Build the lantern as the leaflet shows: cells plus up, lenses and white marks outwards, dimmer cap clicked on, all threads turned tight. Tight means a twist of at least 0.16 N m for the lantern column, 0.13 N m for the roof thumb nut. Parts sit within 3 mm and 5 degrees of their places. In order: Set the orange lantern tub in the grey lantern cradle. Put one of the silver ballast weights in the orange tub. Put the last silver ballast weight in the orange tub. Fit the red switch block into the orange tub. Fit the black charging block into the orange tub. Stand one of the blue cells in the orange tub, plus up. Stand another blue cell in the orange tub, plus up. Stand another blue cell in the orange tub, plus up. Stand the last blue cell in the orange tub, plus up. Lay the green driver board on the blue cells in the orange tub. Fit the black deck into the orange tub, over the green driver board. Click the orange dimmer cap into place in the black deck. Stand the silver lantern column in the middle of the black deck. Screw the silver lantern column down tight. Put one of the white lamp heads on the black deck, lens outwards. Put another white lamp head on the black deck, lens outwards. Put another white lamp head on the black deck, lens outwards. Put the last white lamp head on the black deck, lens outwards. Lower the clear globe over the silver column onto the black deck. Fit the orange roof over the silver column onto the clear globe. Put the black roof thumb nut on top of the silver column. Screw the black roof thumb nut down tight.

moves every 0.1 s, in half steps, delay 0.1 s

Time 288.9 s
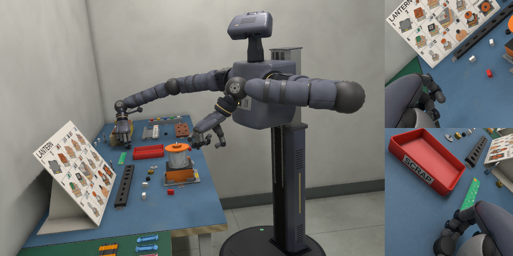C515 R404632686500600500517500401023t515529624i523567625m506567625r490540563l479540556e471562715 L506589513500600500600500499030t516484607i516422607m506456574r490459566l479461560e606549487

R500446500t501511497r500500497l500500498
R504430495t501512497i499493498m500493498r500500497l500501498
R520424472500496500500
R538430444500492500500m500494498r500501498l500501498
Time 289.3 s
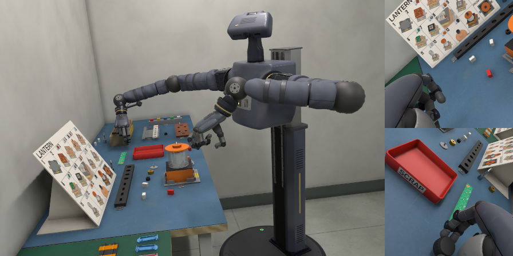C515 R405619685500600500517500401022t515529624i524566625m506566625r490540559l479540554e474557719 L506589513500600500600500499030t516484607i516422607m506456574r490459566l479461560e606549487

R549442424500490500500e520474526
R554454415500490500500e513478519
R558464410500490497500r500501499l500501499e509486508
R559468412500490497500e502492501
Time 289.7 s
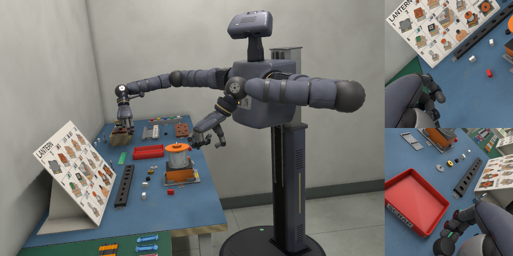C515 R415608669499600500524501403022t515528624i524566625m506566625r490541558l478541552e477553724 L506589513500600500600500499030t516484607i516422607m506456574r490459566l479461560e606549487

R559470409498490499500e498488496
R559472409498490499500r499501499l500500499
R560472407500490500500
R559474409500490500500
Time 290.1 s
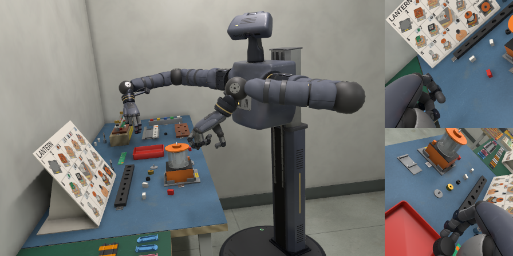C515 R427602651500600500531500405022t515528624i524566625m506566625r490542557l478542551e476551723 L506589513500600500600500499030t516484607i516422607m506456574r490459566l479461560e606549487

R559476409497490500500
R559478409497490500500e477482465
R560480407498490499500
R560480407500492500500
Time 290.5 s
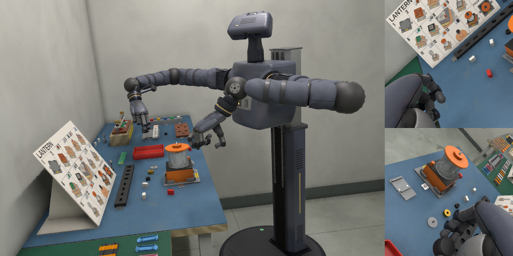C515 R441596629499600500539500408022t515528624i524566625m506566625r490542556l478542551e470547714 L506589513500600500600500499030t516484607i516422607m506456574r490459566l479461560e606549487

R560482407500492500500
R560480407498490499500e469482436
R560482407498490499500e472478433
R560484407499490502500
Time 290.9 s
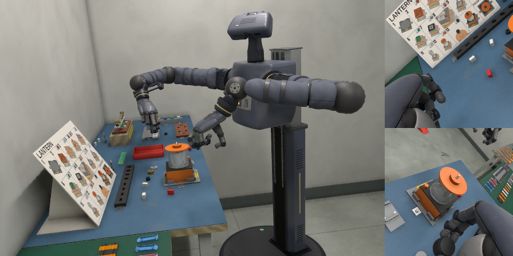C515 R454592608500600500545500411022t515528624i524566625m506566625r490542556l478542551e464544701 L506589513500600500600500499030t516484607i516422607m506456574r490459566l479461560e606549487

R560486407499490502500
R560486407498490499500e480482417 L500500500
R560490407498490499500
R558492410500492500500
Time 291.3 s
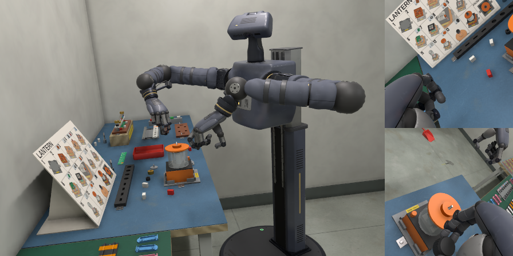C515 R467589588500600500552500414022t515528624i524566625m506566625r490542556l478542551e459540683 L506589513500600500600500499030t516484607i516422607m506456574r490459566l479461560e606549487

R548498426500492500500
R536502444e498492442
R522510466497496500500
R513514485t502513497r500501499
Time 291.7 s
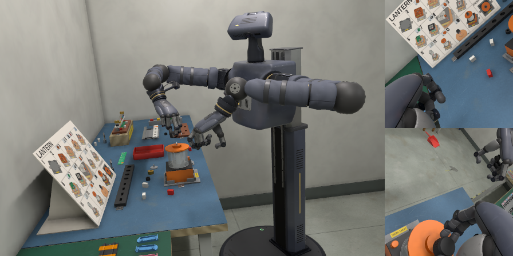C515 R476589572500600501556501417022t515528624i524566625m506566625r490542556l478542551e458539669 L506589513500600500600500499030t516484607i516422607m506456574r490459566l479461560e606549487

R505512497
hold
hold
R500500500
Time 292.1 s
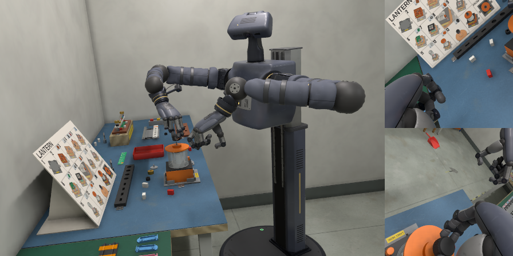C515 R477591571500600500556500417022t516528624i524566625m506566625r490543556l478542551e458540669 L506589513500600500600500499030t516484607i516422607m506456574r490459566l479461560e606549487

hold
R499504502
R499508502501500498500
R500510500
R501506498
